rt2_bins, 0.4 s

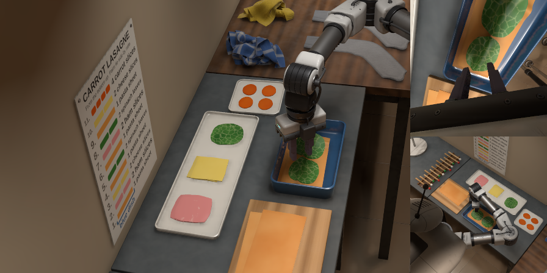R 612 85 890, 0 -2 -100, -79 -61 1, 31. Base. Camera 403 1284 1980, 27 -72 -64, -96 -28 -9

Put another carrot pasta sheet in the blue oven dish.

0 126 172 131 129 128 186 183 128 128 128
